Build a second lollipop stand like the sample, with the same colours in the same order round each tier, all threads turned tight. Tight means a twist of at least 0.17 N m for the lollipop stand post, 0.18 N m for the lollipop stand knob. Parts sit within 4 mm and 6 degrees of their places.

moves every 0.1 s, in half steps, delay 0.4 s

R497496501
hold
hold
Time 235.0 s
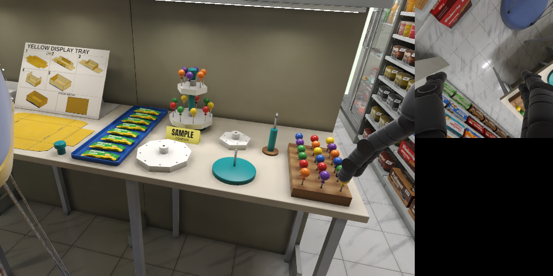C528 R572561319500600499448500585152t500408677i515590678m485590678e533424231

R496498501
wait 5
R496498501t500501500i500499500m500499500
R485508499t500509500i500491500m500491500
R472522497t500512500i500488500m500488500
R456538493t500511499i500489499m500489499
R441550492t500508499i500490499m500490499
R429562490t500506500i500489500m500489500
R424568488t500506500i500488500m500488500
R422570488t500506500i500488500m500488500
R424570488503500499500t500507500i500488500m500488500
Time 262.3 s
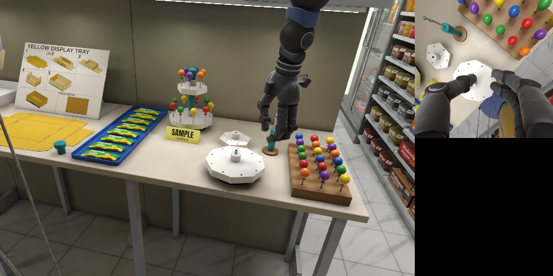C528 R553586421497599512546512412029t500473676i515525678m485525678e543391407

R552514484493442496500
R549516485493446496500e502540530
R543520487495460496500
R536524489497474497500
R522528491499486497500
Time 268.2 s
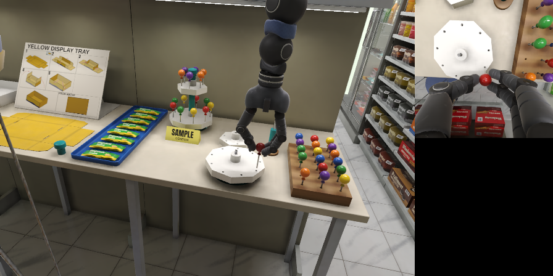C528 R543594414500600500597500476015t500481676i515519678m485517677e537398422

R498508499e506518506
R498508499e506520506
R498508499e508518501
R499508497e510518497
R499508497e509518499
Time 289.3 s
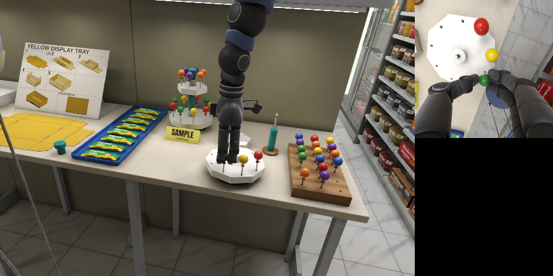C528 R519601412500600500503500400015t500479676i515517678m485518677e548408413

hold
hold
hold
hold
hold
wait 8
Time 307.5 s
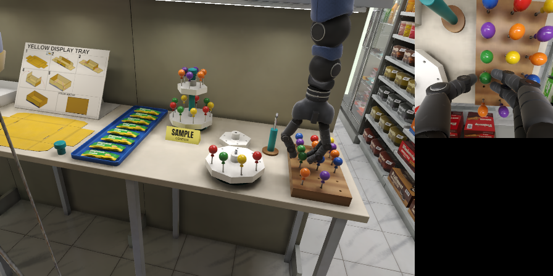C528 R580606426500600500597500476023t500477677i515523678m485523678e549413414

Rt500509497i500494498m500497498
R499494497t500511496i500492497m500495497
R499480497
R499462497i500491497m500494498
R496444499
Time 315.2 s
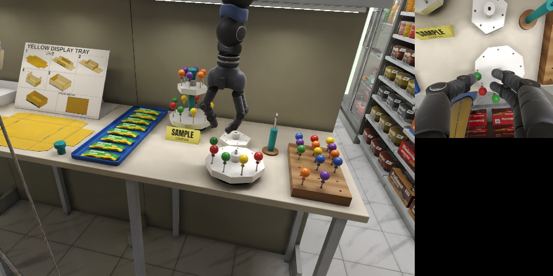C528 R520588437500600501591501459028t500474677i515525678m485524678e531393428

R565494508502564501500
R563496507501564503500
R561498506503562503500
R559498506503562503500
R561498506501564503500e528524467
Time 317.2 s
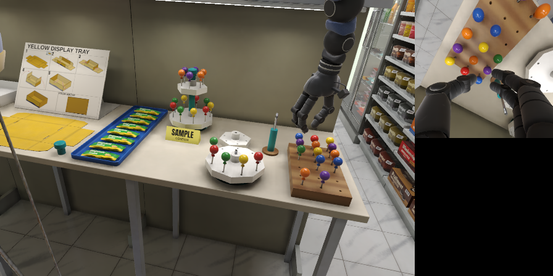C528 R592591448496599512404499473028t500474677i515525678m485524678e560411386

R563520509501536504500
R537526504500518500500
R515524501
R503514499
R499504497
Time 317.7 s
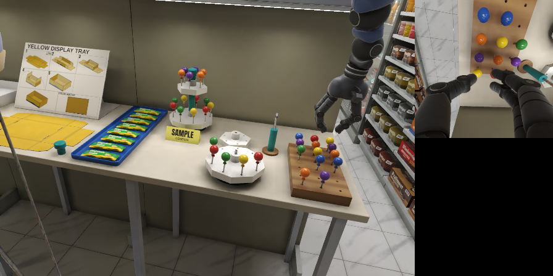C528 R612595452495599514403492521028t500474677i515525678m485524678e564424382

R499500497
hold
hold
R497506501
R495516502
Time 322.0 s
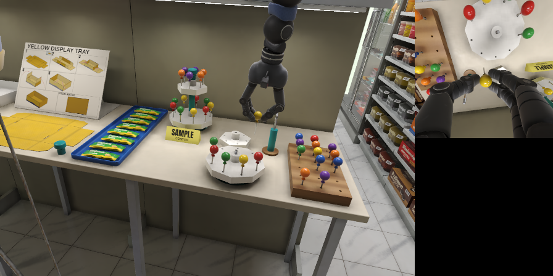C528 R544585447498599515407492537015t500481676i515518678m485519678e560405378

R477526499
R492516499
R497506497
R499500497
R497498497
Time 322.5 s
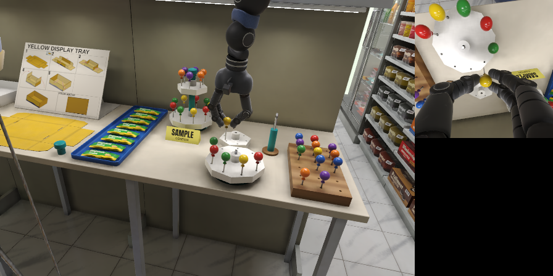C528 R522592446498599515409492540015t500481676i515518678m485519678e563419381

hold
R499498497
R501498498501500498500t500510496m500490496
R499498497
hold
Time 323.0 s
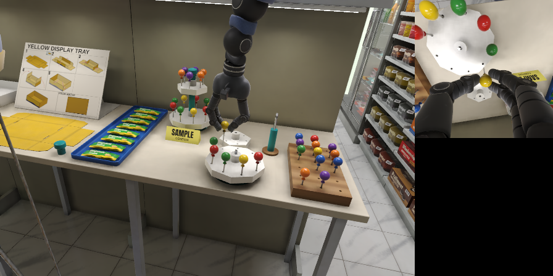C528 R521594446498599515409492540015t500481676i515518678m485519678e564421381

hold
hold
R499500496
R498504493
R497506490
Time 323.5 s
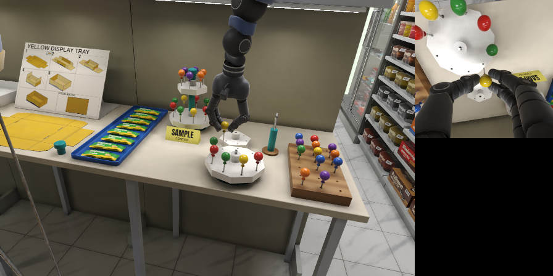C528 R521594446498599515409493540015t500481676i515518678m485519678e564421381

R497506490
R498508493
R498508495
R499508497
R498508499
R496510499
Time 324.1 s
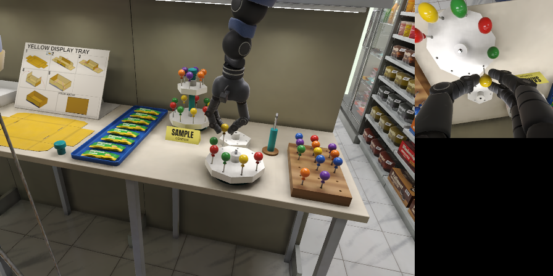C528 R521596445499599515409493540015t500481676i515518678m485519678e564422381

R497510497
R499508497
R499508497
R499508497
R499508497
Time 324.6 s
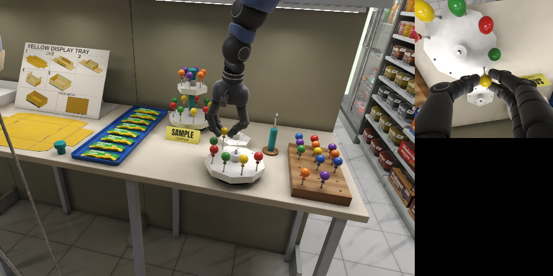C528 R521599444498599515409493540015t500481676i515518678m485519678e565425382

hold
hold
hold
Rt500505498i500496498m500495498
Rt500501500i500499500m500499500
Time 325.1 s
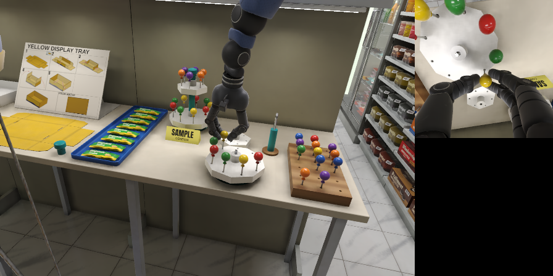C528 R521602444498599515408493540015t500481676i515518678m485519678e565428382

Rt500499500i500502500m500501500
Rt500498500i500503500m500503500
Rt500497500i500504500m500504500
Rt500497500
Rt500497500i500502500
Ri500502500
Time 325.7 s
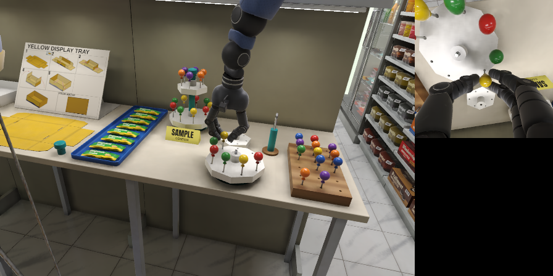C528 R522602444498599515409493540018t500479676i515520678m485520678e565428382

Rt500498500m500501500
hold
R499488497
R497472497t500499500
R499456496
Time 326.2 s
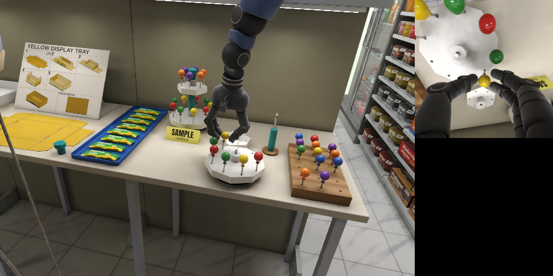C528 R521602444498599515409493540026t500475676i515524678m485524678e565428382

R503444492
R515446493
R535458495
R561476500500498500500
R584492501500496500500
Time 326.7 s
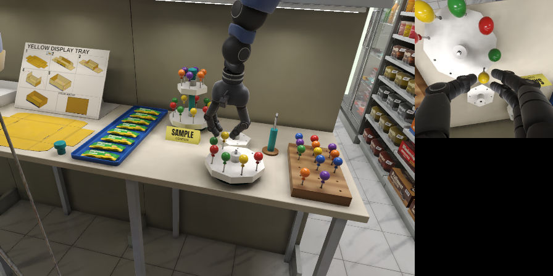C528 R522597444499599515409493540028t500474676i515524678m485525678e564423381

R601500501500494500500
R605498502500492500500
R607494503500492500500
R606494500500492500500e497492503
R603496502501492498500
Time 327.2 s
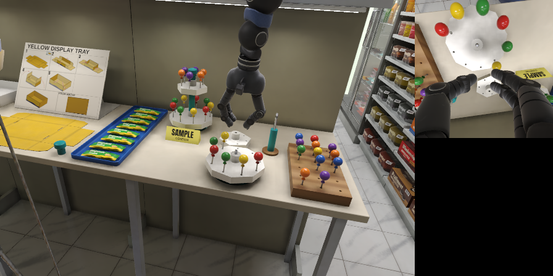C528 R537589444498599515408493538028t500474676i515524678m485525678e561409379

R604500506503492499500
R604504512503492499500
R601510520501494498500
R600510530501494498500
R598506534501494498500
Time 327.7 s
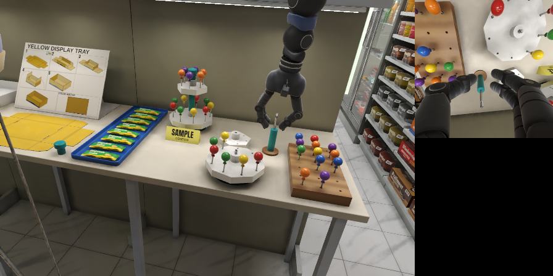C528 R562589445497599514405492532028t500474676i515524678m485525678e560406379

R587510530501494498500
R572518525
R547526516
R523526506501500498500
R506518502
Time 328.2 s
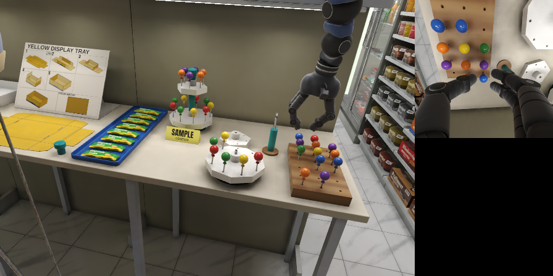C528 R590592451495599514404492525028t500474676i515524678m485525678e562415381

R500510500
hold
R499498497
R499498497
hold
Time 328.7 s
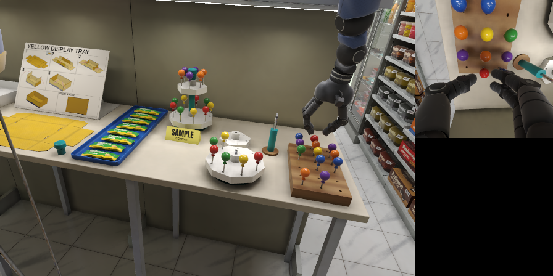C528 R602599456495599514403492523028t500474676i515524678m485525678e565426382

hold
hold
R497506497
R497516497
R498522499
R498522499
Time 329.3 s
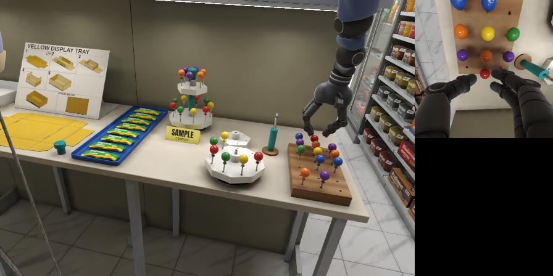C528 R602599456496599515403492524028t500474676i515524678m485525678e565427382

R498522499
R498516499t500504500i500496500m500496500
R496508499m500495500
R497502497t500504500i500496500m500495500
Rt500504500i500496500m500495500
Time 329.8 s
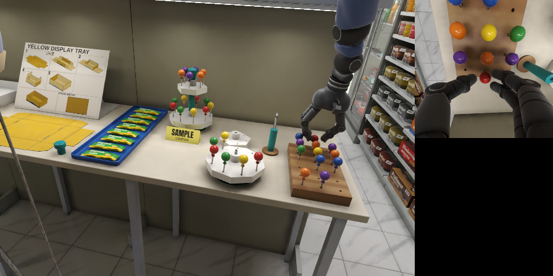C528 R602605456496599515403492524028t500474676i515524678m485525678e566431383

Rt500504500i500496500
Rt500503499i500498499m500497499
Rt500507497i500495498m500494498
R498494499t500511495i500492497m500491496
R498478499
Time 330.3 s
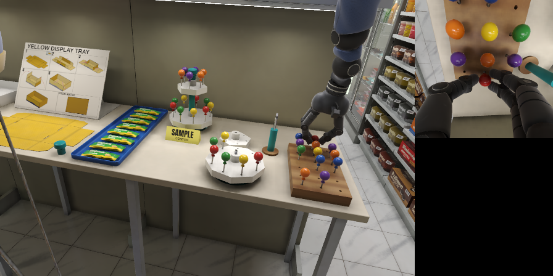C528 R602607456496599515403492524018t500479677i515519678m485519678e566434383

R499460497t500511496i500491497m500490497
R497446497
R495436496
R481424493500496500500e486444504
R462418489500494500500
R436424482500490500500
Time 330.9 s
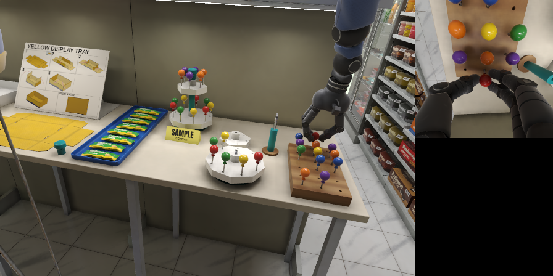C528 R602604456496599515403492524015t500480676i515518677m485518678e566431383

R416436480499486502500
R403458479499484502500
R395476481499482502500
R392494482499482502500
R391506484499482502500
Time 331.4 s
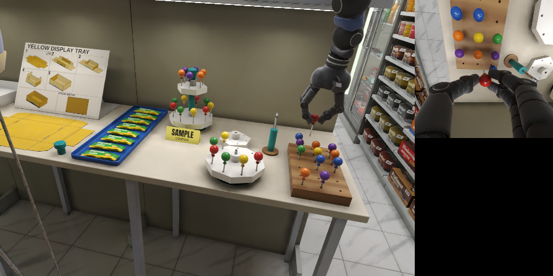C528 R594586454496599515402493520015t500480676i515518677m485518678e561411381

R392518488500482500500e503514516
R393522493500482500500e506522519
R393524493499484502500e509530518
R396522494499486502500
R411524495499490502500
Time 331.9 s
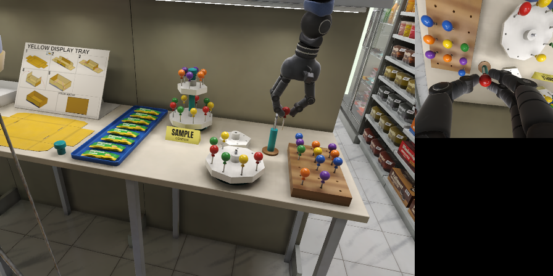C528 R567581450494599513400493504015t500480676i515518677m485518678e557401380

R430528495499492502500
R457528496
R480524497
R492516497
R497508497
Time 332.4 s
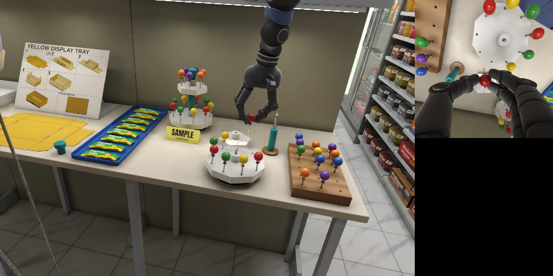C528 R538588448492599512401493490015t500480676i515518677m485518678e559409385

R499502497
hold
hold
hold
R499498497501500498500
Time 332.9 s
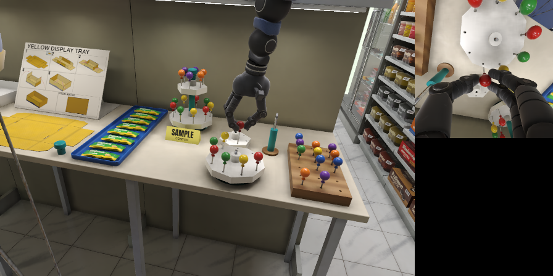C528 R534594448491599512401492489015t500480676i515518677m485518678e561413385

hold
hold
hold
R499498497
R499502496
R499506491
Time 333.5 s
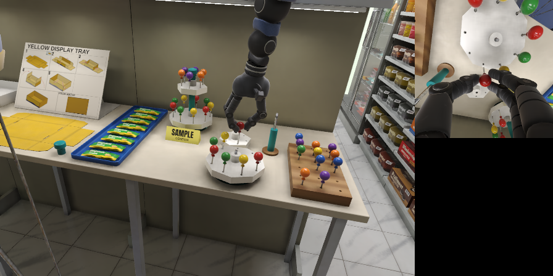C528 R534594448491599512401493489015t500480676i515518677m485518678e561414385

R499506491
R501506492
R500508494
R499508496
R499508497
R498508499
R496508499
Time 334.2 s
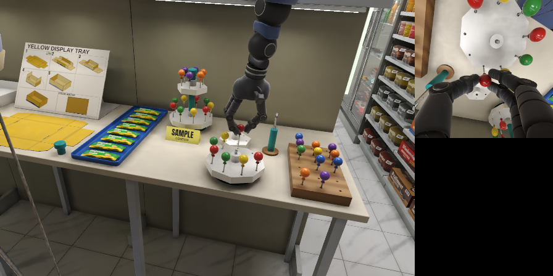C528 R535596447491599512401493489015t500480676i515518677m485518678e561415385

R497508497
R499508497
R499508497
R496508499
R496506499
